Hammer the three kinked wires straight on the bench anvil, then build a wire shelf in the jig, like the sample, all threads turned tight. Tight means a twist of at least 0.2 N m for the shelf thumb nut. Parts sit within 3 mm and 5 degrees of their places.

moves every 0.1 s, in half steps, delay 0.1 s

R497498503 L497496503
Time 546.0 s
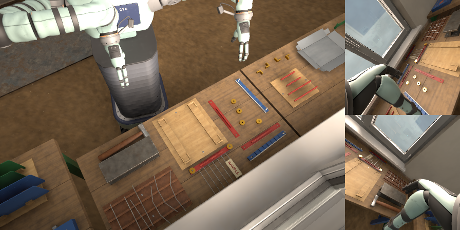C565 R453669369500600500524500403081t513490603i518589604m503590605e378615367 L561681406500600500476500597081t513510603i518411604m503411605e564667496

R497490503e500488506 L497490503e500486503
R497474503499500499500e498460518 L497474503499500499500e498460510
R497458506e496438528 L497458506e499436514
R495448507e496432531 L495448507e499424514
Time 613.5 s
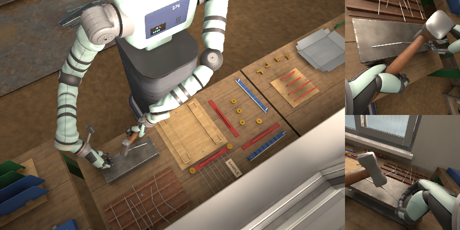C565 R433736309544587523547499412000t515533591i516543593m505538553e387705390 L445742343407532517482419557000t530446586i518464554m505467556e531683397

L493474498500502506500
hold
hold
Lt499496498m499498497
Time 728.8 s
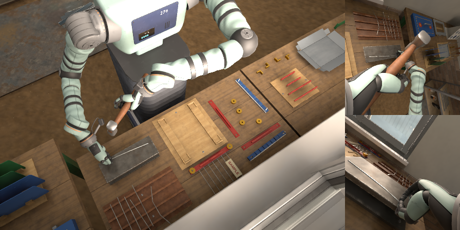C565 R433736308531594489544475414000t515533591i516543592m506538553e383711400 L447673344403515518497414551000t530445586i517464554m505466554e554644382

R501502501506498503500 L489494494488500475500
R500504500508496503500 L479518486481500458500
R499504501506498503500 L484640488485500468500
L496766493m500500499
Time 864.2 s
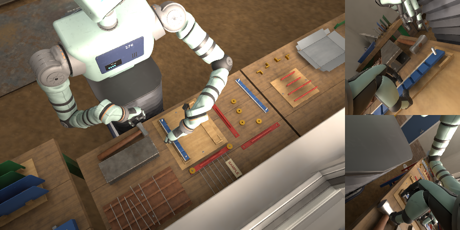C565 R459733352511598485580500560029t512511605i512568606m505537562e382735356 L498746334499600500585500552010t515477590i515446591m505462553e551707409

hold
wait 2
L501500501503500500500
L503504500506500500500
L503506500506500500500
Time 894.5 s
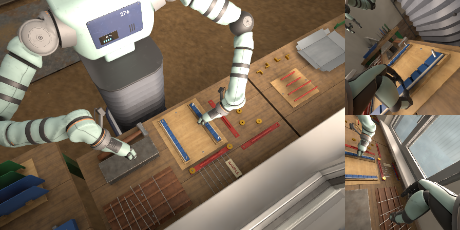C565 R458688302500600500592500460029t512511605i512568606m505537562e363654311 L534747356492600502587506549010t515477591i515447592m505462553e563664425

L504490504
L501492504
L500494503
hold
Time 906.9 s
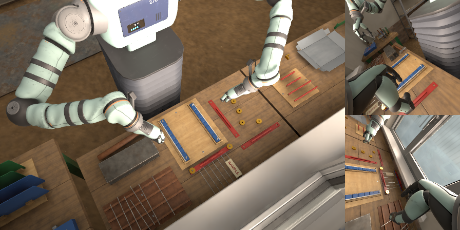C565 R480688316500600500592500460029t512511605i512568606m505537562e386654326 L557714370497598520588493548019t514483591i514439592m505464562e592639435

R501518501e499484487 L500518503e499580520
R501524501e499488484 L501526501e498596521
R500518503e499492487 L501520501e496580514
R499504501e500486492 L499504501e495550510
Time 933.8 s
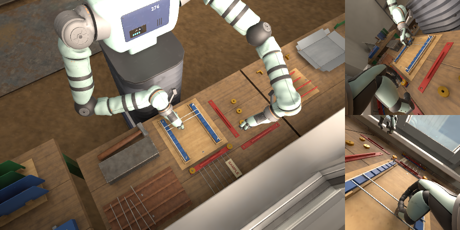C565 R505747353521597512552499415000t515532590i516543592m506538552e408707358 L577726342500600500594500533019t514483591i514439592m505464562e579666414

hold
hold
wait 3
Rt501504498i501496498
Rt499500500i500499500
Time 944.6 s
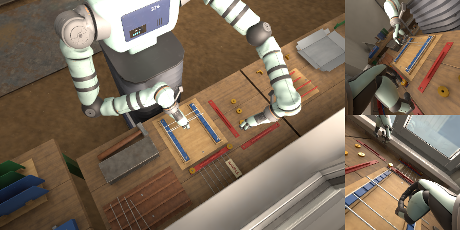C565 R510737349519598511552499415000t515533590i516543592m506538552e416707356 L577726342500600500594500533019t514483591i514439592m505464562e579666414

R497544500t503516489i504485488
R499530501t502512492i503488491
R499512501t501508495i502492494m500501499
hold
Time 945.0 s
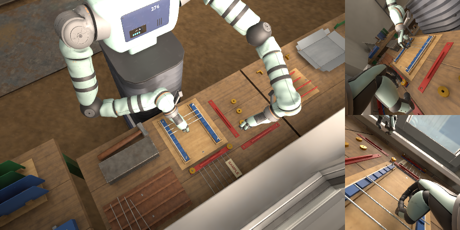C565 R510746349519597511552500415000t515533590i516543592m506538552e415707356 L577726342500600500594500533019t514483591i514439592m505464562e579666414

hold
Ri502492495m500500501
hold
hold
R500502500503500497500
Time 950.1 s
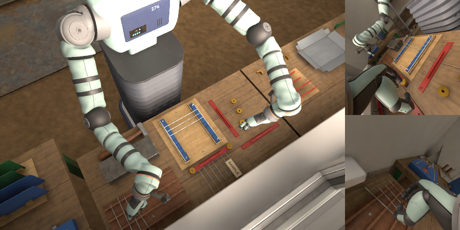C565 R466730257511599488423501437005t514527590i515552592m505536562e429688334 L577727342500600500594500533019t514483591i514439592m505464562e579666414

R493552493497504500500
R494552500
R499548501
R500542503
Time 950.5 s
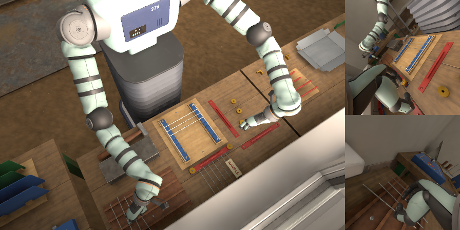C565 R465742255511598486421500438005t514527590i515552592m505536562e432687334 L577726342500600500594500533019t514483591i514439592m505464562e579666414

R500530503
hold
hold
R497496503
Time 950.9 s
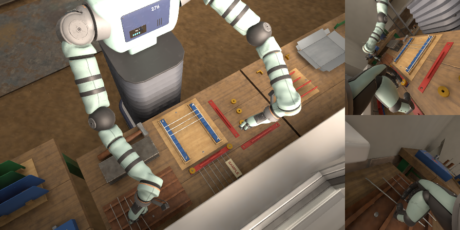C565 R465747255511598486422500438005t514527590i515552592m505536562e433687334 L577726342500600500594500533019t514483591i514439592m505464562e579666414

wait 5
R498496504
hold
hold
R501502504501500501500
R501510507
R500512506500500503500
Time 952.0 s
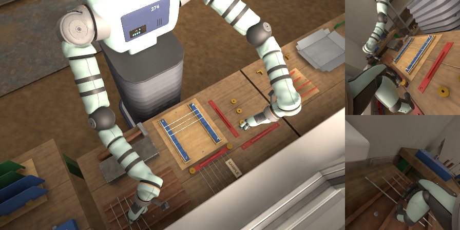C565 R466748256510599487422500438005t514527590i515552592m505536562e434687334 L577726342500600500594500533019t514483591i514439592m505464562e579666414

R499508501
R499502501
hold
hold
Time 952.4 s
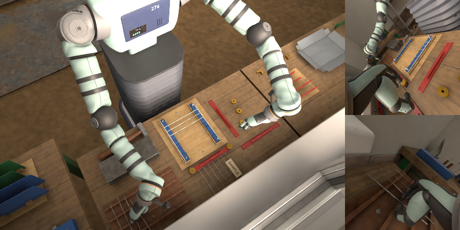C565 R466749256509599486422499438004t514527590i515552591m505536562e436686334 L577726342500600500594500533019t514483591i514439592m505464562e579666414

Rt500502500i500498500
Rt500504500i500495500
hold
Ri500496501
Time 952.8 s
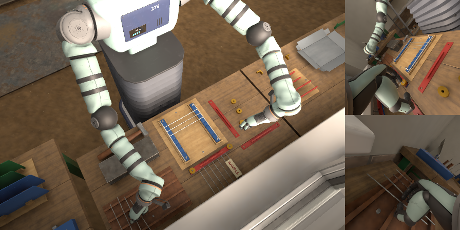C565 R466749256509599486422499438001t514529590i515549591m505536562e436686334 L577726342500600500594500533019t514483591i514439592m505464562e579666414

Rt500502501i500496501
Rt500502500i500496500
Rt500503501i500496500
Rt500503501
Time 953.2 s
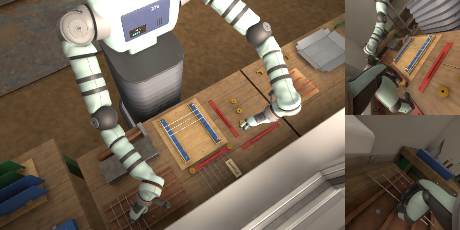C565 R466749256509599486422499438000t514532590i516544591m505536562e436686334 L577726342500600500594500533019t514483591i514439592m505464562e579666414

Rt500499500i500501500
Rt501505497i501493496m500500499
Rt502512492i503487491m500500497
Rt503517488i504483487
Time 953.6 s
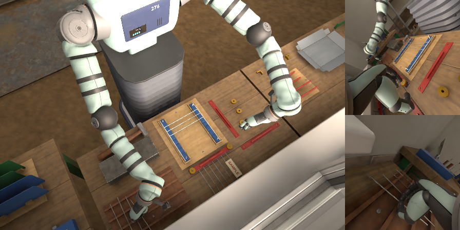C565 R466749256509599486422499438000t514533590i516543591m505536562e436686334 L577726342500600500594500533019t514483591i514439592m505464562e579666414

Rm500500497
Rt503518488m500500497
hold
Rm500500497
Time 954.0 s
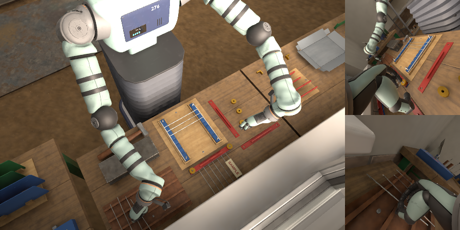C565 R466749256509599486422499438000t515533590i516543592m505536557e436686334 L577726342500600500594500533019t514483591i514439592m505464562e579666414

hold
hold
R497498503i504483486m500500498
R497478503
R497452506
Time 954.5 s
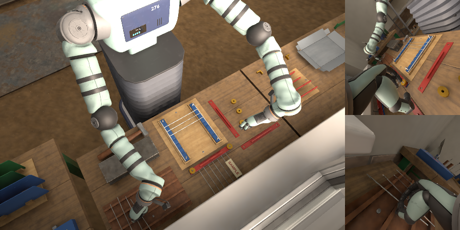C565 R466749256509599486422499438000t515533590i516543592m505536555e436686334 L577726342500600500594500533019t514483591i514439592m505464562e579666414

R488430519t502515491i503486490m500501499e462518505
R481422536m500501499e454528515
R492424548501492499500t503516489i504485487
R510436553501482499500t503518487i504483485
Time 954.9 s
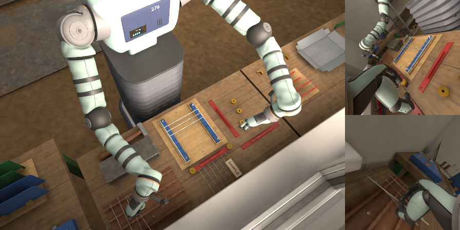C565 R464734261510599487422499437000t514533590i516543592m505537553e425693338 L577726342500600500594500533019t514483591i514439592m505464562e579666414

R530460562500472500500
R540484571500466500500i504483486
R544496576501462499500e479524530
R543498577501462499500e476520524
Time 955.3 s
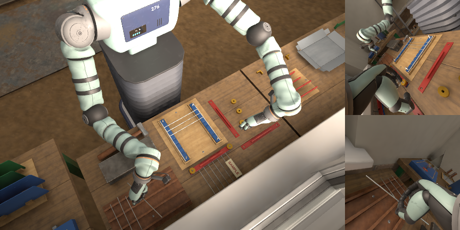C565 R471727275513598489438500421000t514533590i516543592m505537553e421700345 L577726342500600500594500533019t514483591i514439592m505464562e579666414

R543498577500462497500e480518523
R546500577500462497500e483516520
R546500577501462499500e486510518
R544498576501460499500e488508514
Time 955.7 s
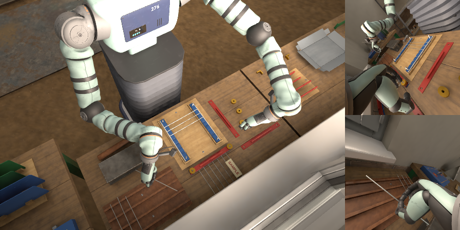C565 R479727289517598492460500409000t514533590i516543592m505537553e417703349 L577726342500600500594500533019t514483591i514439592m505464562e579666414

R544498576500460497500e490506509
R544500576502462496500e493506507
R544498576503462497500e497502506
R547498576501462499500e501500501
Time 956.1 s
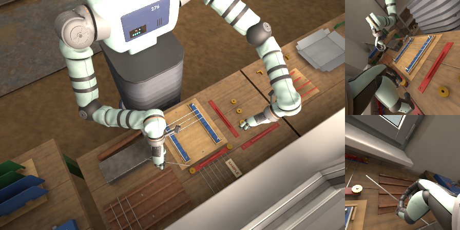C565 R489727306520598498488500401000t514533590i516543592m505537553e415705352 L577726342500600500594500533019t514483591i514439592m505464562e579667414

R546498574500462497500
R544498576500462497500
R544498576501462499500
R545498573501462499500e512494492
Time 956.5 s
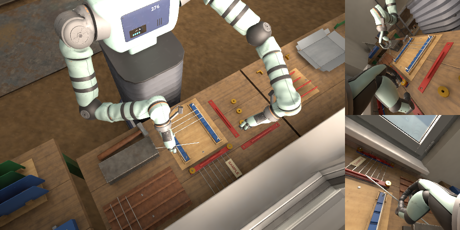C565 R500727323520598503517500401000t514533590i516543592m505537553e415705353 L577726342500600500594500533019t514483591i514439592m505464562e579666414

R545502573502462496500e512492486
R540510571502464496500
R531526555501472499500
R521542538501480499500
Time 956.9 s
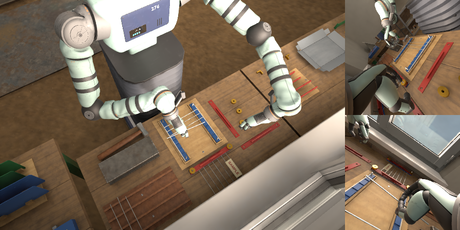C565 R510729339520598509544500410000t514533590i516543592m505537553e418705352 L577727342500600500594500533019t514483591i514439592m505464562e579666414

R510550520501488499500
R503550506
R499546501e496498498
R496540501t503516489i504484487e497498497
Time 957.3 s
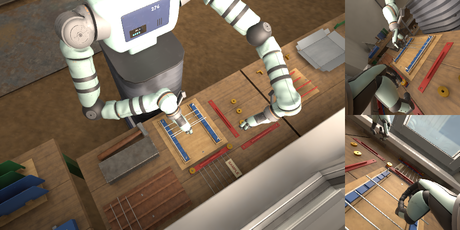C565 R513739344519597512552500415000t514533590i516543592m505537553e418705353 L577726342500600500594500533019t514483591i514439592m505464562e579666414

R497522500t502512493i503488491m500501499
Rt502508495i502492494
R499496501
hold
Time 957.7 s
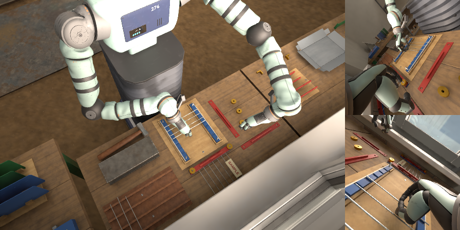C565 R513745344519597512552500415000t514533590i516543592m505538552e417705353 L577726342500600500594500533019t514483591i514439592m505464562e579666414

hold
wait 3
R499498499
hold
hold
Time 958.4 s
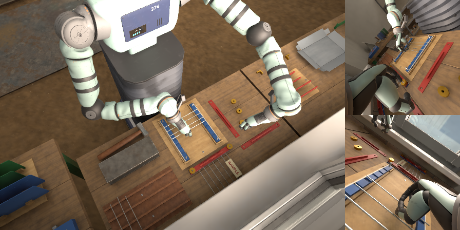C565 R513745344519597512552500415000t515533590i516543592m505538552e417705353 L577726342500600500594500533019t514483591i514439592m505464562e579666414

hold
R501504501499498499500
R503510503
R501510501499498499500
R499508501
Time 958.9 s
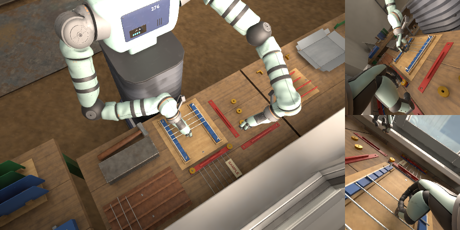C565 R514747344520597512553500415000t515533590i516543592m505538552e417705353 L577726342500600500594500533019t514483591i514439592m505464562e579666414

hold
R499500501
hold
hold
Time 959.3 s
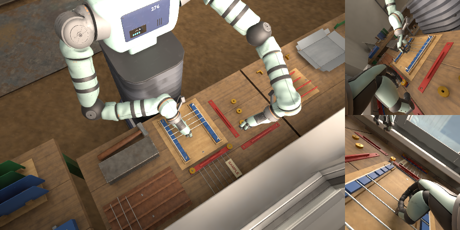C565 R514748344520597512553499415000t515533590i516543592m505538552e417705353 L577726342500600500594500533019t514483591i514439592m505464562e579666414

hold
Rt501504498i501496497
Rt499500500i500499500
Rt500499500i500501500
Rt500498500i500502500
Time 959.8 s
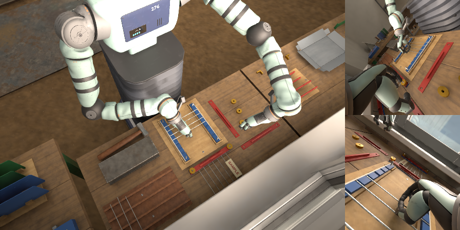C565 R514748344520597512553499415000t514532590i516543592m505538552e417705353 L577726342500600500594500533019t514483591i514439592m505464562e579666414

Rt500497500i499503500
Rt500495500i499507500m500499502
Ri499507500m500499505
Rt500498500
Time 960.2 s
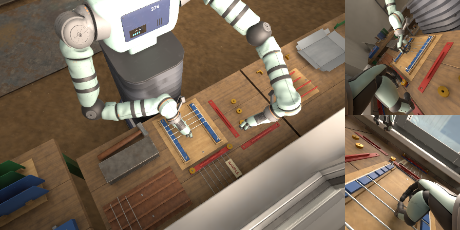C565 R514748344520597512553499415001t514529590i515547592m505538552e417705353 L577726342500600500594500533019t514483591i514439592m505464562e579666414

Rm500500505
Rm500500505
R497484500
R499460501m500499503
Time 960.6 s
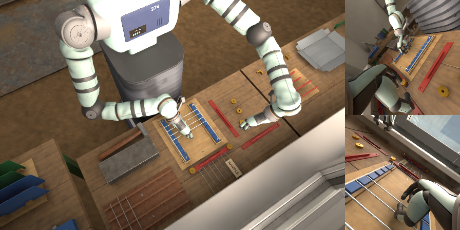C565 R514748344520597512553499415005t514527590i515552592m505537560e417705353 L577726342500600500594500533019t514483591i514439592m505464562e579666414

R499432501m500500502e506494489
R497408497500502500500e509492486
R485408484500510500500m500500501e509494492
R469424463500522500500
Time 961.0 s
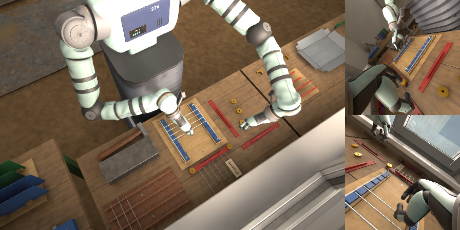C565 R513732343520597511552499415005t514527590i515552592m505537562e418704351 L577726342500600500594500533019t514483591i514439592m505464562e579666414

R457448447500530503500
R451476437500536503500
R449494435499538501500
R449498435499538501500e487502504
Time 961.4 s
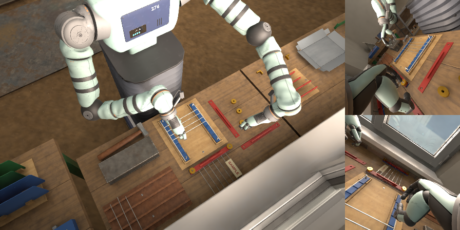C565 R504723331522597507531500405004t514527590i515552592m505537563e416705353 L577726342500600500594500533019t514483591i514439592m505464562e579666414

R448498434500540503500e490500501
R449498432500540503500e494500503
R451498434500538503500e497502503
R449500435500538503500e500502500
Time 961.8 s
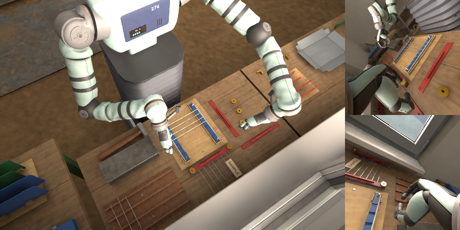C565 R494723317522598502505501400004t514527590i515552592m505537563e414705354 L577726342500600500594500533019t514483591i514439592m505464562e579666414

R449500435499538501500e503500497
R449498435499538501500e507498496
R449498435501538501500e510496493
R449498435501538501500e515494489
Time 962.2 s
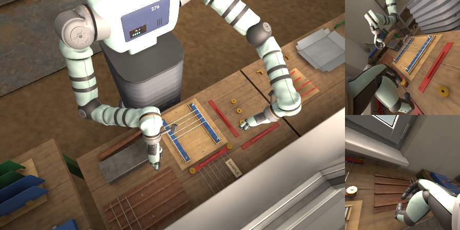C565 R482724301520598496473501404004t514527590i515552592m505537563e414705353 L577726342500600500594500533019t514483591i514439592m505464562e579666414

R451498434499538501500e515492487
R451498434499538501500e516488482
R449496435500538503500e518486478
R449496435500540503500e520482474
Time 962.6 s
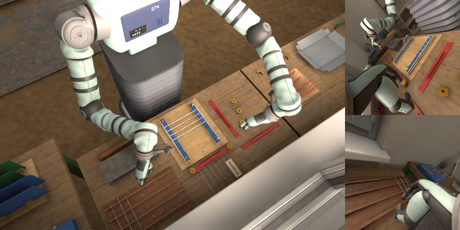C565 R471724286517598491447502415004t514527590i515552592m505537563e418703350 L577726342500600500594500533019t514483591i514439592m505464562e579666414

R452498435499538501500
R452498435499538501500
R453506437500536503500
R456522443500532503500
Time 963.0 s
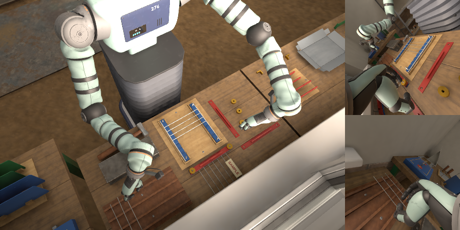C565 R460724271513598487425501434004t514527590i515552592m505537563e422698344 L577726342500600500594500533019t514483591i514439592m505464562e579666414

R465538456499526501500
R480550475499516501500e500482479
R491556490
R494554497499502501500
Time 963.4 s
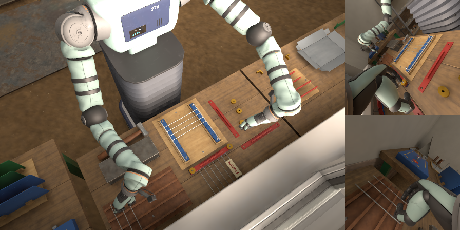C565 R454734262509599486415500448004t514527590i515552592m505536563e422695339 L577727342500600500594500533019t514483591i514439592m505464562e579666414

R499550501
R500546503499500499500
R500532503
R499512501
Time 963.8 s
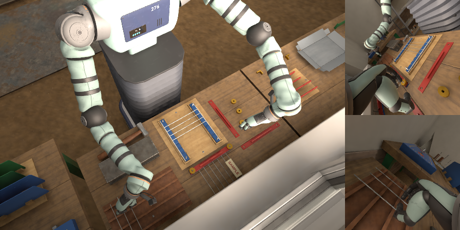C565 R454745262509599485415500448004t514527590i515552592m505536563e423695340 L577726342500600500594500533019t514483591i514439592m505464562e579666414

hold
hold
hold
hold
R500478503t500499500
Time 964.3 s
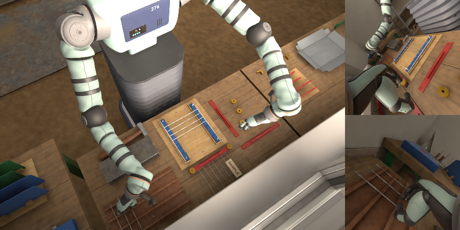C565 R454746262509598485415500448004t514527590i515552592m505536563e423695340 L577726342500600500594500533019t514483591i514439592m505464562e579666414

R500464503
R504476504
R508498509500502500500
R507514507
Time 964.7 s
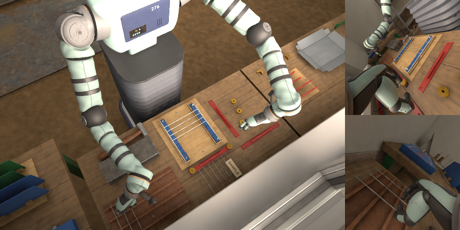C565 R455742263509598485414500448005t514526590i515552592m505536563e424696340 L577726342500600500594500533019t514483591i514439592m505464562e579666414

R503522503
R499516501
hold
hold
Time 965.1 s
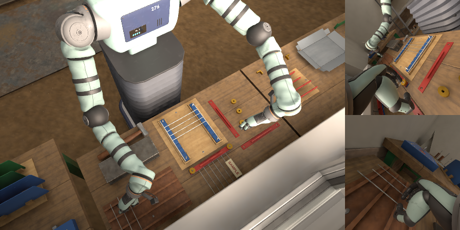C565 R455747263509598485414500449005t514526590i515552592m505536563e424695340 L577727342500600500594500533019t514483591i514439592m505464562e579666414

hold
hold
R500504500
R500510500501500501500
R499510501
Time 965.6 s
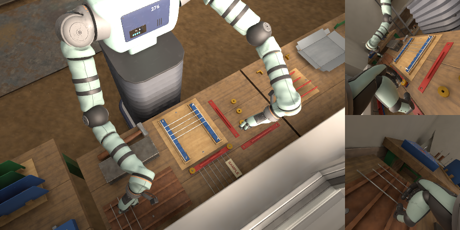C565 R455747263509598485414500449005t514526590i515552592m505536563e425695340 L577726342500600500594500533019t514483591i514439592m505464562e579666414

R499510501
hold
Ri500501500
hold
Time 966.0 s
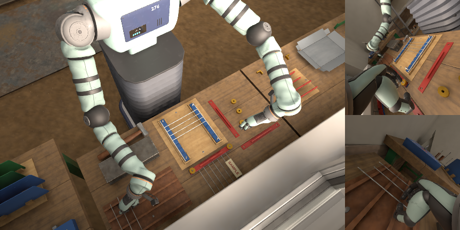C565 R455749263508599485414500449005t514527590i515552591m505536563e426695340 L577726342500600500594500533019t514483591i514439592m505464562e579666414

Rt501500501
Rt501502501i500498501
Rt500504501i500496501
hold
Rt500503500i501495500
Rt500503500i501495500
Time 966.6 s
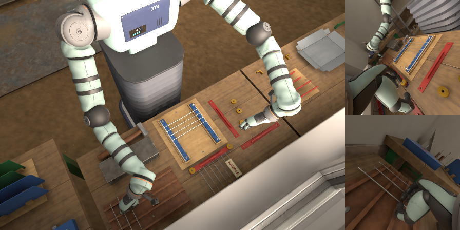C565 R455749263508599485414500449000t515530590i515549592m505536563e426695340 L577726342500600500594500533019t514483591i514439592m505464562e579666414

Ri500495500
Rt500502501i500496500
Rt500503501
Rt500499500i500499500
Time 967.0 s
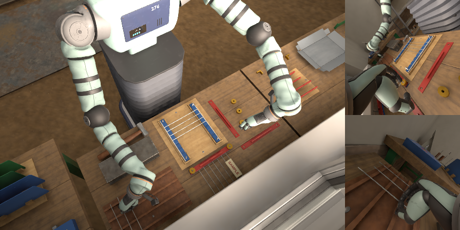C565 R455749263508599485414500449000t515533590i516544592m505536563e426695340 L577726342500600500594500533019t514483591i514439592m505464562e579666414

Rt501506496i501493495m500500498
Rt502512492i503487491m500500497
Rt503517488i504484487
Rm500500497
